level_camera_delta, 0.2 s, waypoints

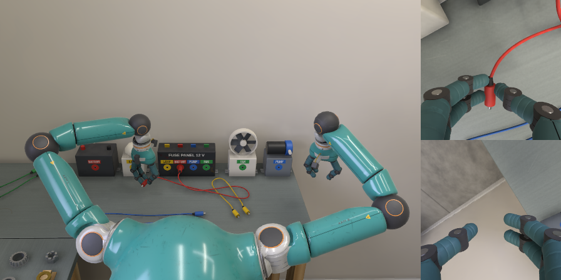R 385 767 1104, 15 95 26, -86 -1 52, 32, tips 0 -25 145, 12 24 147, -12 24 146. L -218 840 1159, 1 100 9, 89 3 -46, 7, tips 0 12 145, 12 -10 146, -12 -13 146. Base. Camera 905, 1 50 86, 100 -1 0

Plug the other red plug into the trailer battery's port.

R500500500500500500501t500499500i500501500m500500500 L479496500499455496493t500482491i500512494m500514494 B500500500
